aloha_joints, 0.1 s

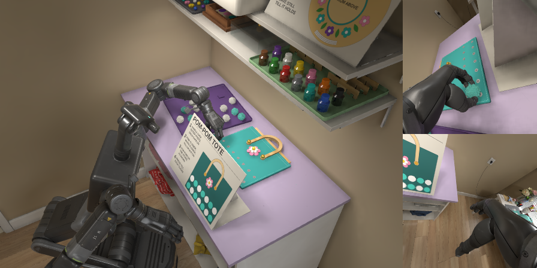R joints 57 111 17 123 118 -94 37, 320 -346 1043, 0 0 -100, 100 0 0, 96, tips 15 -12 123, 21 106 124, 4 106 125, -13 107 122, -28 104 102. L joints 119 82 -81 118 105 -70 -5, 466 301 871, 0 0 -100, -73 68 0, 28, tips 15 -26 124, 24 -68 126, 6 -69 125, -10 -43 56, -22 -42 51. Torso joints 101. Base. Camera 514 -955 2060, -6 73 -68, 100 6 -3
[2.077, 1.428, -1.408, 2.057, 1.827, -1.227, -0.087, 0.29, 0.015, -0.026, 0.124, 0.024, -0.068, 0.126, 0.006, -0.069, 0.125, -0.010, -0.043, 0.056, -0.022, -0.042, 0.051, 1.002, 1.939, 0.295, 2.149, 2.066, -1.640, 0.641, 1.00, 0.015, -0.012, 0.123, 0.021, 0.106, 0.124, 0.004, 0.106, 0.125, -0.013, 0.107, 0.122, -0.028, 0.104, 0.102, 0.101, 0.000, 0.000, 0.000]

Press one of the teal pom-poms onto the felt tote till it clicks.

[2.031, 1.449, -1.428, 2.080, 1.797, -1.170, -0.100, 0.13, 0.018, -0.054, 0.114, 0.022, -0.054, 0.121, 0.006, -0.055, 0.120, -0.010, -0.043, 0.056, -0.021, -0.042, 0.051, 1.002, 1.939, 0.295, 2.149, 2.066, -1.640, 0.641, 1.00, 0.015, -0.012, 0.123, 0.021, 0.106, 0.124, 0.004, 0.106, 0.125, -0.013, 0.107, 0.122, -0.028, 0.104, 0.102, 0.101, 0.000, 0.000, 0.000]
